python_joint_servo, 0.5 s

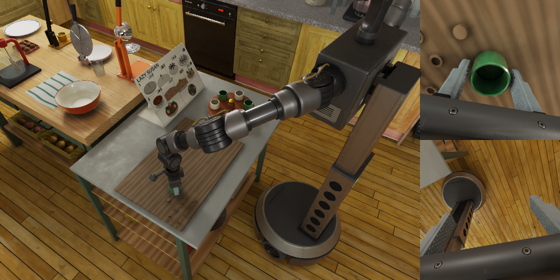R joints 3 136 19 129 -69 46 145, 323 -417 500, 0 0 -100, 0 -100 0, 110. L joints 76 70 -119 69 -49 9 -25, 397 659 34, 0 0 -100, 87 -49 0, 58. Torso joints 872. Base. Camera -201 1068 1138, 46 -49 -75, -73 -68 0
right.servo_j([0.045, 2.370, 0.328, 2.256, -1.206, 0.809, 2.535])
right.gripper.move(0.110)
left.servo_j([1.330, 1.217, -2.074, 1.211, -0.853, 0.160, -0.432])
left.gripper.move(0.058)
torso.move(0.872)
base.move(0.000, 0.000, 0.000)

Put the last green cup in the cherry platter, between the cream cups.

right.servo_j([0.048, 2.368, 0.326, 2.257, -1.207, 0.809, 2.534])
left.servo_j([1.380, 1.246, -2.063, 1.259, -0.908, 0.136, -0.432])
left.gripper.move(0.046)
